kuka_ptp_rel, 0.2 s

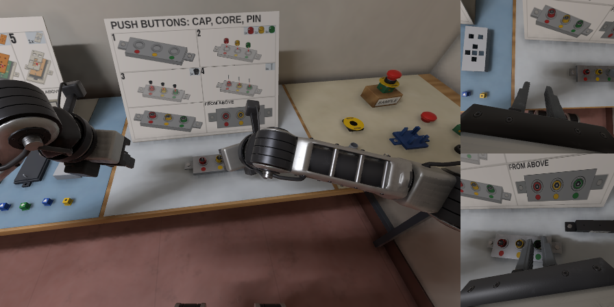R joints 51 28 -76 114 -158 75 59, 462 -14 37, 61 25 -75, 38 -92 0, 16. L joints 28 52 -30 137 -131 101 49, 385 226 100, 41 -3 -91, -8 -100 0, 31. Torso joints 379. Base. Head 0 50. Camera 117 0 446, 64 0 -77, 0 -100 0

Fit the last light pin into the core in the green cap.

R: PTP_REL {A1 -0.40, A2 0.19, A3 -0.19, A4 -0.28, A5 -0.42, A6 -0.59, A7 0.01}
R: GRIP(11.9)
